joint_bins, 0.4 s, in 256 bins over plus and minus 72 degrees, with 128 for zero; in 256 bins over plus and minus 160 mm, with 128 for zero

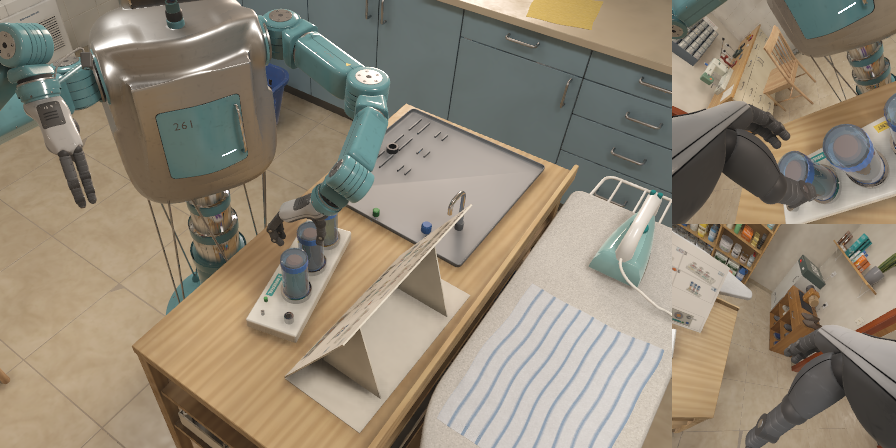R joints 106 52 -51 108 81 -112 49, 442 -273 443, 0 0 -100, 100 0 0, 96, tips 15 -12 123, 21 106 124, 4 106 125. L joints 92 20 -85 60 123 -88 -85, 505 86 183, 0 0 -100, 56 83 0, 64, tips 19 -8 125, 24 -86 126, 5 -86 126. Torso joints 365. Base. Camera 1342 -221 1142, -63 29 -72, 43 90 0

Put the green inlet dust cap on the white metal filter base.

128 128 128 128 128 128 128 255 128 128 128 128 128 128 128 128 128 127 154 130 156 129 119 119 172 127 128 128 128 128 128 128 129 128 128 128 128 128
